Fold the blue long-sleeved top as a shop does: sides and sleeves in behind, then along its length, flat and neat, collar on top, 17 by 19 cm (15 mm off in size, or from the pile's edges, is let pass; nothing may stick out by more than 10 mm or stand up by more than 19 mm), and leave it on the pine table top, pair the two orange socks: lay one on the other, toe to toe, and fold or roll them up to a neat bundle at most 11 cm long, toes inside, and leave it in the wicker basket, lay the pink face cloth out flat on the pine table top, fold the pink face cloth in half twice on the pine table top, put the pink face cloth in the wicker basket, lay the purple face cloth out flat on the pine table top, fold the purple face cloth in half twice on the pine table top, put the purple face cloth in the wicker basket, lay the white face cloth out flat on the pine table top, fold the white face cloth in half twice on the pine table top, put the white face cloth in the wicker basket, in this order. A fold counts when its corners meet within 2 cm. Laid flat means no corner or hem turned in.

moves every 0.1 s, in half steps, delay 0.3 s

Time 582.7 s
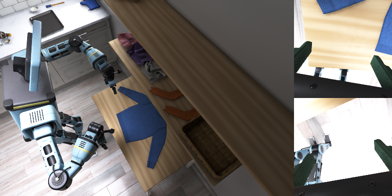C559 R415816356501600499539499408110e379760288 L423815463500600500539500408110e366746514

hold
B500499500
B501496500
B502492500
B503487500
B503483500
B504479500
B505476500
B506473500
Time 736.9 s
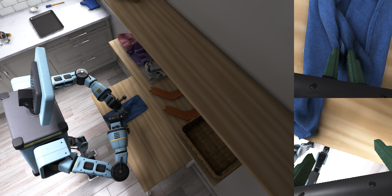C559 R444821377505600505589498455110e451776299 L445851430529594518552500415015e369784468

hold
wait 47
L500500500500500500495
hold
hold
hold
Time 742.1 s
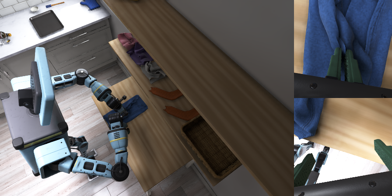C559 R444821377505600505589498455110e451776299 L445851430529594518552500415007e369784468

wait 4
L498482501499496498500
L496466501496490498500
L492464503496488498500
L491476504496488498500
L488488507496486498500
L482496513496482498500
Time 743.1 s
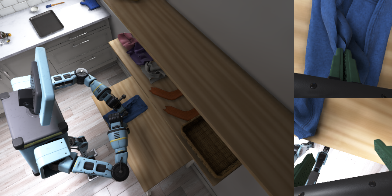C559 R444821377505600505589498455110e451776299 L444847430530594518555498417003e369782469

L477500519495480496500
L475500523492482496500
L478500524493482498500e476500525
L478502521496482498500
L482510516496486498500
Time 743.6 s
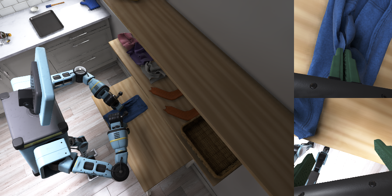C559 R444821377505600505589498455110e451776299 L440844433529594518567493426003e365783473

L485520513496490498500
L487528512499492498500
L490532510499494498500
L496522505499496498500
hold
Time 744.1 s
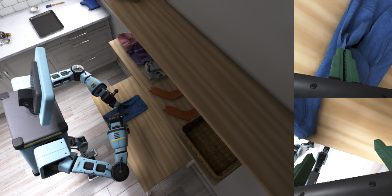C559 R444821377505600505589498455110e451776299 L434846439529594518577488437003e359784478

L500500500
hold
L500500500500500500510
L500500500500500500508
hold
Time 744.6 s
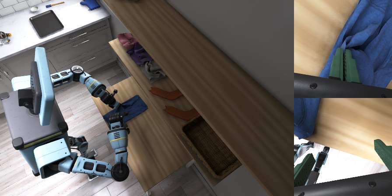C559 R444821377505600505589498455110e451776299 L433850440530594518578487439003e357787478

hold
L500500500500500500511
hold
hold
hold
L500498500500500500507
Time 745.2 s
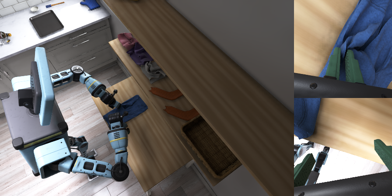C559 R444821377505600505589498455110e451776299 L433850440530594518578487439011e357787478

L498486501
L498472501500500500507
L496458501
R500500500500502500500 L490450500500502503515e501472514
R495500504500508500500 L482452499498508507500e499468518
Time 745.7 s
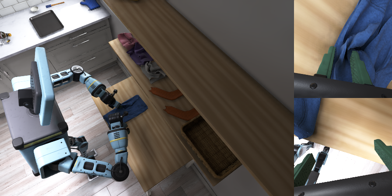C559 R444821377505600505589498455110e451776299 L433849440530594518578487439029e357787479

R489498508500514500500 L472456496497516512516
R481498514501518502500 L460458492496520515500
R474496519501518502500 L452456488496520515515
R470498520500518500500 L446460487495520516500
R471498521500518500500 L448464486495520516511
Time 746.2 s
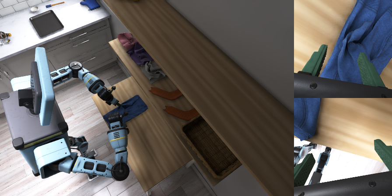C559 R443821378505600505587498450110e451777300 L429837440526595515575490434064e357780483

R474498519501518502500 L451468487497520512500
R476498518501520502500 L455472486498518511510
R476498518501520502500e500502524 L458476486498516511500e493482510
R477498516501520502500e500500524 L458478483497518510510e493482510
R476498518501522502500 L457480485497518510500
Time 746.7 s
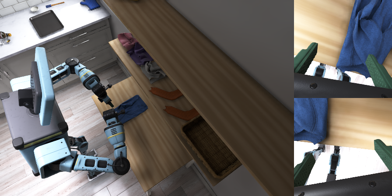C559 R436820384505600505576499435110e452779307 L415826436516599507561496421090e353774488

R477500516501520502500 L459484485497516510500
R485498511500512500500 L476490490499510506500
hold
hold
hold
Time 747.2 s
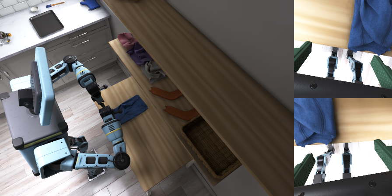C559 R429820388505600505562501421110e451780314 L403820432508600503548499412110e350771490

hold
R500500497500492500500 L504512495500514497490
R504502495502484499500 L506522488500528493479
R505502494502482499500 L507528485500534493500
R504502492502482499500 L507528485500534493490
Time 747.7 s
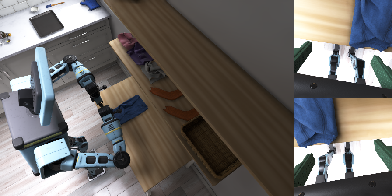C559 R429820389506600505561500421110e451780315 L402820431507600503545499411109e350771490

R506502491502482499500 L508528484500534493500
R506502491502482499500 L508530484500534493490
R506502491502482499500 L508532484500534493500
R506504491502482499500 L508532484501532492490
R507504490500482497500 L508532484501532492500
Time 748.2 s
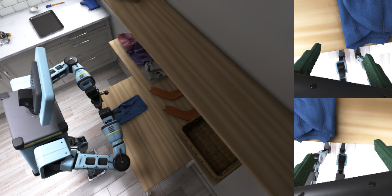C559 R430820387506600507574500433110e452780312 L404828427515599500514497401072e350774490

R506504488500482497500 L510534483500534493489e502508496
R509506489502480499500 L513536481500532493500
R512510489504476499500 L515538477499532491489
R513514488503474498500 L514540475497534490500
R512514486503472498500 L512540476497532490492
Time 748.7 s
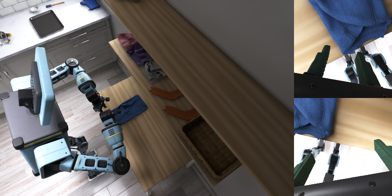C559 R432821384506599509585500447110e452779307 L407837423521598494482498402047e350778489

R510512490502474499500 L509540481499528491500
R507510492502478499500 L506534491500522493500
R505508494502480499500 L502530496499514496500
R504506495500482500500 L500528500
R502504496501484502500 L500524500
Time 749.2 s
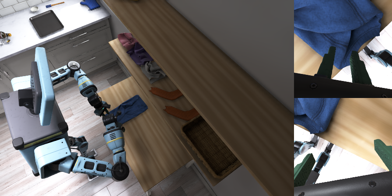C559 R435825381504599513595500470110e451779300 L410848416527595486454500411028e351783486

R502504496501486502500 L500522500
R500502497500492500500
R500500500
L500500500
hold
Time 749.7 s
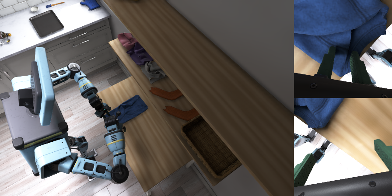C559 R436826379502599514599500485110e450779297 L411855416527595485451500413028e349787485

L500500500500500500494
L500500500
L501500502500500500489
hold
L501502502500500500494
L501502504
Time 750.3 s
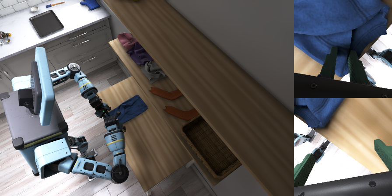C559 R436826379502599514599500485110e450779297 L411855416527595485451500413022e349787485

L501500504500500500497
L501500502
L501500502500500500495
L501502502
hold
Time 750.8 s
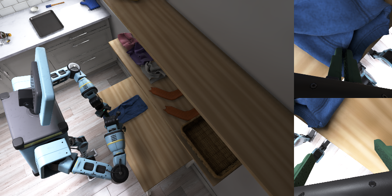C559 R436826379502599514599500485110e450779297 L411855417527595485451501413006e349787485

hold
hold
L501500502
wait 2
L500500500
L500498500
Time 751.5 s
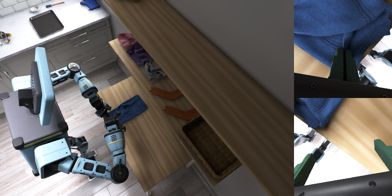C559 R436826379502599514599500485110e450779297 L411855418527595485451500413002e349787485

L497490502
L496484505e500484507
L496486508500502500500
L494492509498504501500
L494498512498508501500
L493498515500510500500
L493500520500510500500
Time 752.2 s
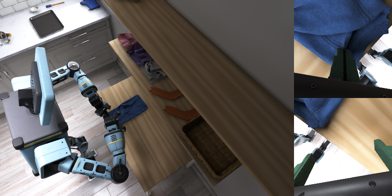C559 R436826379502599514599500485110e450779297 L411853419527595485450501413002e349784487

L493500520500510500500
hold
hold
L500500500500502500500
hold
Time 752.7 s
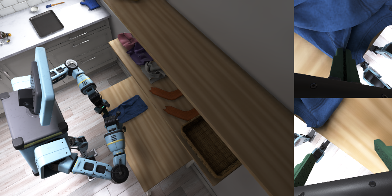C559 R436826379502599514599500485110e450779297 L409852423526595482444500417002e345782490

hold
hold
R495504504502492499490 L500500500500500500510
R490508507504484499480 L499500498500500500518
R487512512506482501500
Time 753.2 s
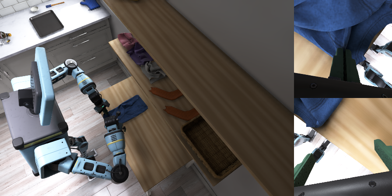C559 R436826379502599514599500485110e450779297 L409852424526595482442500419002e344782490

R483514515506482501485 L500498500500500500505
R479518518507474500500e500504507 L498486501
R475524520507468500484 L498472501501500502505
R474526522508464501500 L497464502
R472528523510464503490 L496464501500502500500
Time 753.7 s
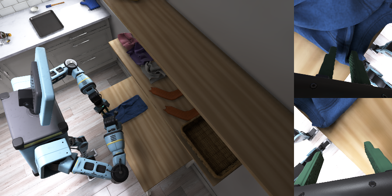C559 R432829382499598518600500500076e450780297 L408852424526595482442500419025e344782490

R475528523508470501500 L492474499500514500500
R478524521508474501491 L489482498500528500500
R481522519507476502500 L485488496498534501500
R483520517507476502491 L484492495498534501504
R483518517506476501500 L481494494500536500500e499482506
